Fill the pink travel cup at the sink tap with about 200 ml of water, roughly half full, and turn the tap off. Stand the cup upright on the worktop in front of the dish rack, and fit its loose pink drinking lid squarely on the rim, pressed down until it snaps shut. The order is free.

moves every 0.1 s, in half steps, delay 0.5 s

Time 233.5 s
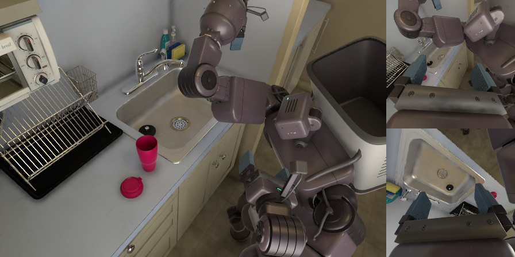C546 R547616479500600500518500402094e515612411 L553621345507518598590542486094e548695267

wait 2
R504500499499504498500
R512500499498510497500
R522500500498514494500
R529500497497520492500
R535500495496528491500
R541500493495534489500
R547500487493538486500
R552498481491544484500
R553496475491550484500
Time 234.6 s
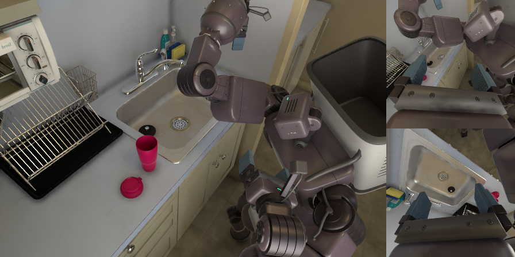C546 R551616479504600498507498400094e514612413 L553621345507518598590542486094e548695267

R554496470490554482500
R555496460488558479500e479516558
R551494450487564477500
R545492442487568477500
R537490433487570477500
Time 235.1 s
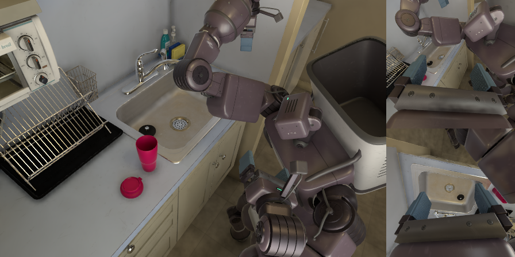C546 R564615475514598488468493405094e510613423 L553621345507518598590542486094e548695267

R526488426484574477500
R513490420482578478500
R501490417482580478500
R485490415480582478500e499524586
R469492417479582480500
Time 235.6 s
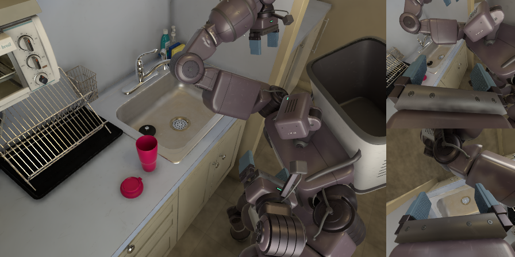C546 R577613461519592467419496441094e505617439 L553621345507518598590542486094e548695267

R455496421477582482500
R442496423479580483500e511522575
R428496424481574484500e510526571
R416500424487562485500e510526556
R408506423491550487500e505528543
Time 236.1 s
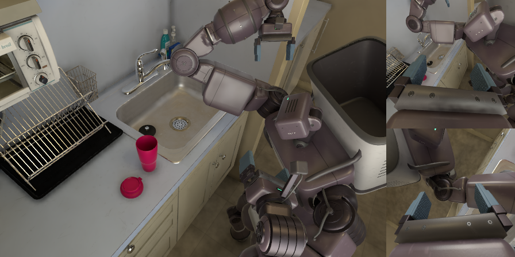C546 R576611438502583444401510512094e504623460 L553621345507518598590542486094e548695267

R403514424496538488500e504526531
R402522429500532490500e503524525
R398534437503528493500e502526520
R395544444503528498500e502526520
R395554454504526499500e502528520
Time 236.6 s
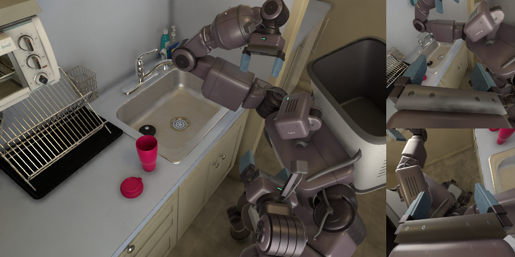C546 R556611418476576440429528564094e506629476 L553621345507518598590542486094e548695267

R394560464507526500500e502526520
R399566473508524502500e504524519
R404572481509522503500e504524519
R408576491512520504500e505522518
R413576497512518504500e504522517
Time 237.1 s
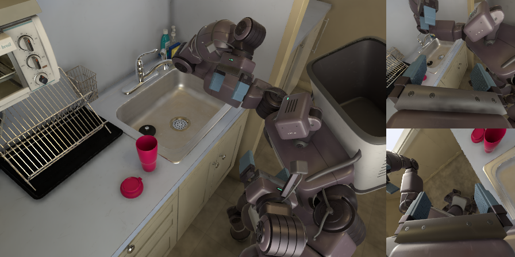C546 R529621401466580451450529582094e506636482 L553621345507518598590542486094e548695267

R422574503513516505500e504520517
R431574509513514505500e504522517
R440570512513512505500e506518515
R447564515511510505500e506514513
R455558516511510505500e505512514
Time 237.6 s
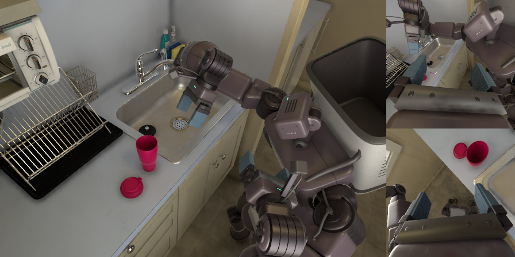C546 R503640397456583467468520593094e507643486 L553621345507518598590542486094e548694267

R463554516511508505500e504512509
R470544513509506503500e503510508
R477534513508504502500e503506508
R482526513506502501500
R487518509504502502500
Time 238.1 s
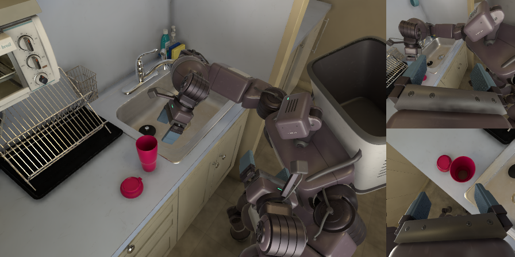C546 R487659400449584482478507597094e508647490 L553621345507518598590542486094e548695267

R495508503
R500502500
hold
hold
hold
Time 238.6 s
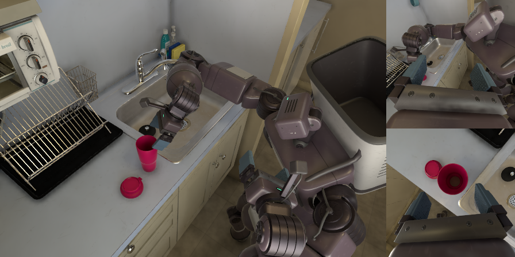C546 R481668403447584489481500598094e509649492 L553621345507518598590542486094e548695267

R490516500
R478534500
R471546501
R471544501
R474540498
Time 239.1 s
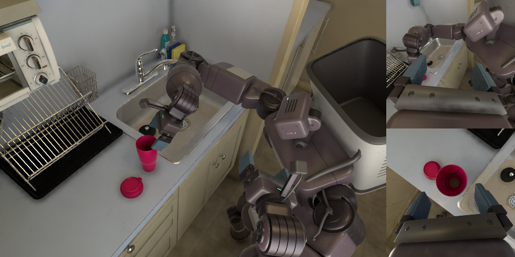C546 R481668403446584490482500598094e509650492 L553621345507518598590542486094e548695267

R476538497500500500496
R478534496
R483526497
R492514498
R498504501500500500496
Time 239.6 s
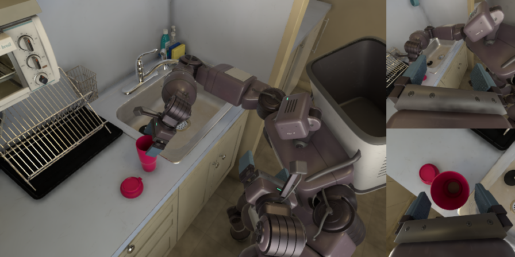C546 R474678403446584490481500598094e509655492 L553621345507518598590542486094e548694267

R500500500
R500500500500500500496
hold
R500500500500500500496
hold
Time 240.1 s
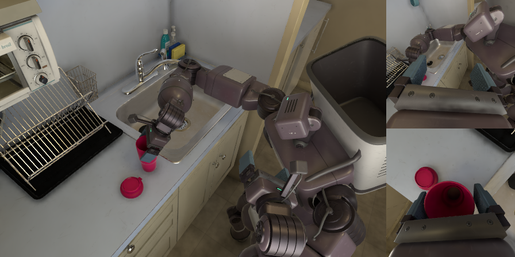C546 R471684402447584490481500598086e508659492 L553621345507518598590542486094e548694267

R500500500500500500496
hold
R500496500500500500496
R500482500e499484498
R500466500e501476497
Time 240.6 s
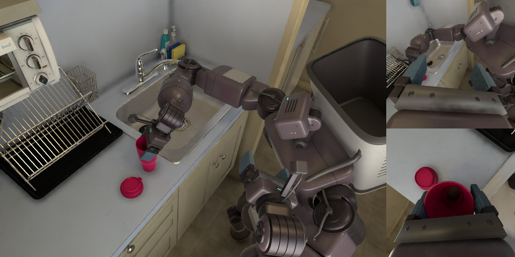C546 R471684402447584490481500598078e508659492 L553621345507518598590542486094e548695267

R500462500
R502470499
R500486500
hold
hold
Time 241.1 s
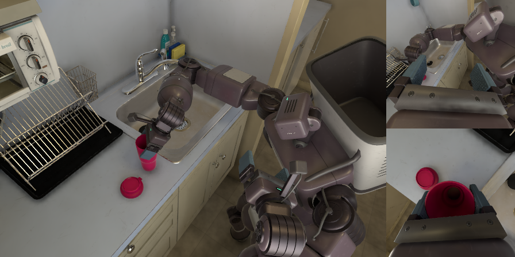C546 R471681402447584490482500598074e508656492 L553621345507518598590542486094e548694267

hold
hold
R503500529500510500500
R507500563500522500500
R511498592500530500500
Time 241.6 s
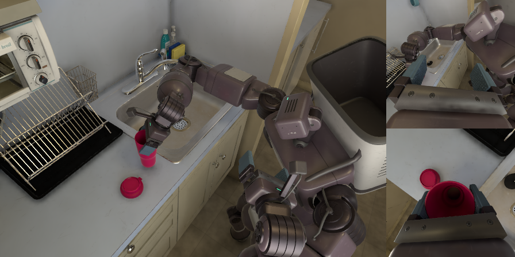C546 R471677402447584490481500598074e508654491 L553621345507518598590542486094e548695267

R511498604500534500500
R510498610502536499500
R511500611502538499500e563472566
R516500611500538500500e569470564
R518500610500538500500e573470559
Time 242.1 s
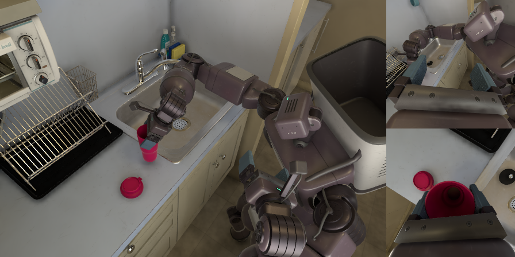C546 R472676414446584497495501600074e514653499 L553621345507518598590542486094e548695267

R521508607500536500500e575470552
R525512607500536500500e579468547
R532520606502536499500e581466543
R537524603502536499500
R546532597500536500500
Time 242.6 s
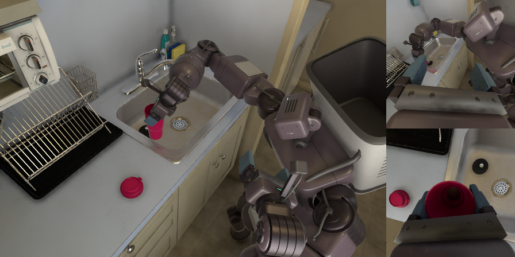C546 R475677444448584516530500595074e531646517 L553621345507518598590542486094e548695267

R549536592500534500500
R556540588502532499500
R558546584502532499500
R560550580500530500500
R562552576500528500500
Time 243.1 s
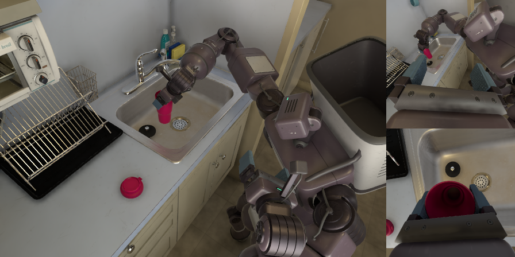C546 R484683472456584532560500580074e554636528 L553621345507518598590542486094e548695267

R564552575500528500500e554468497
R558552574500528500500
R543556572500522500500
R525560571502516499500
R501562565
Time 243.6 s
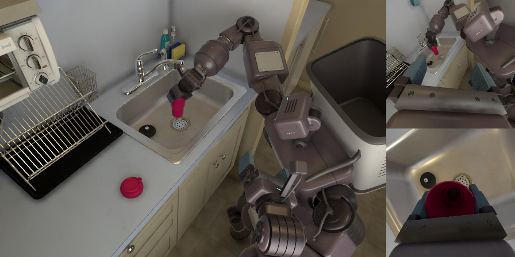C546 R500695495467584544580500560074e574624530 L553621345507518598590542486094e548695267

R484558562500504500500
R475544559
R470530555
R465516551
R465510548
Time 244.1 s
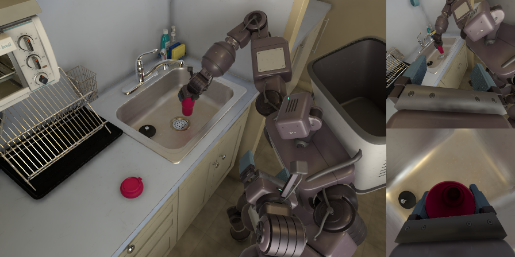C546 R509711514476584549590500545074e579621529 L553621345507518598590542486094e548695267

R473508538
R482510523500498500520
R492506510
hold
hold
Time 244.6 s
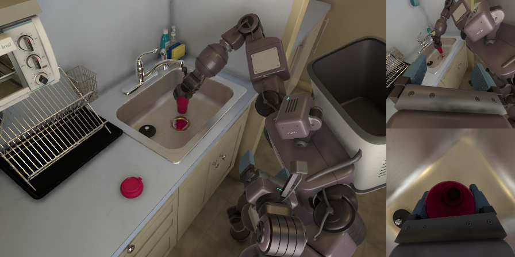C546 R501719529476584549590500544074e574625530 L553621345507518598590542486094e548695267

hold
hold
hold
hold
R512500475
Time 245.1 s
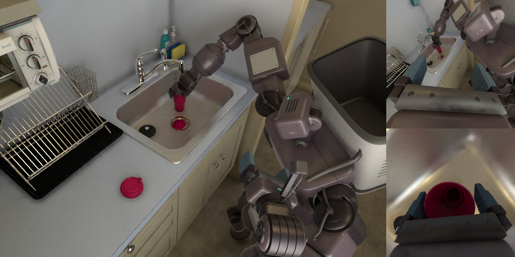C546 R498721532476584549590500544094e572626531 L553621345507518598590542486094e548695267

R524498447
R535496424
R537490416
R521466422499494498500e513498501
R500438437495488496500
R482416457492484496500
R472406473493482493500
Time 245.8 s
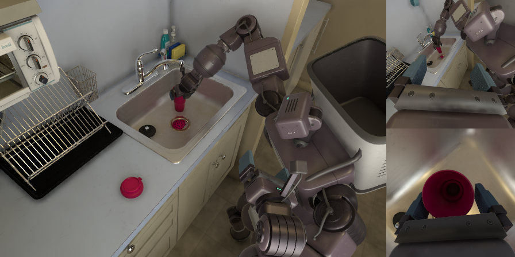C546 R502720525476584549590500544094e573625530 L553621345507518598590542486094e548695267

R466404480493480493500
R464406479491480494500
R464406479492480496500
R466404482492480496500e505506504
R463404489492478496500
